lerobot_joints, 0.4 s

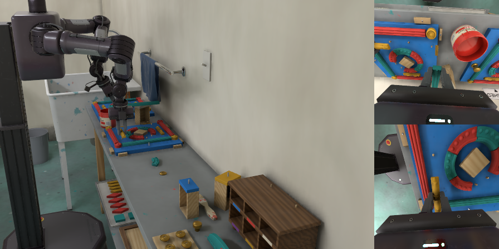R joints 87 32 -121 111 -60 -14 77, 363 -123 69, 0 0 -100, 100 -1 0, 17. L joints 91 25 -117 127 -72 -38 10, 374 82 143, 40 0 -91, 1 100 0, 21. Torso joints 801. Base. Camera 88 -1805 719, 32 88 -34, 94 -33 0
{"right_j1.pos": 87.0, "right_j2.pos": 31.8, "right_j3.pos": -121.3, "right_j4.pos": 111.2, "right_j5.pos": -59.9, "right_j6.pos": -14.0, "right_j7.pos": 77.0, "right_grip.pos": 16, "left_j1.pos": 91.4, "left_j2.pos": 24.6, "left_j3.pos": -117.0, "left_j4.pos": 126.5, "left_j5.pos": -71.7, "left_j6.pos": -38.1, "left_j7.pos": 9.8, "left_grip.pos": 19, "t1.pos": 800.5, "forward.pos": 0.0, "left.pos": 0.0, "turn_left.pos": 0.0}

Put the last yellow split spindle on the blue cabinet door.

{"right_j1.pos": 87.0, "right_j2.pos": 31.8, "right_j3.pos": -121.3, "right_j4.pos": 111.2, "right_j5.pos": -59.9, "right_j6.pos": -14.0, "right_j7.pos": 77.0, "right_grip.pos": 0, "left_j1.pos": 87.1, "left_j2.pos": 20.1, "left_j3.pos": -118.7, "left_j4.pos": 123.3, "left_j5.pos": -71.4, "left_j6.pos": -42.0, "left_j7.pos": 13.2, "left_grip.pos": 0, "t1.pos": 800.5, "forward.pos": 0.0, "left.pos": -0.1, "turn_left.pos": 0.0}
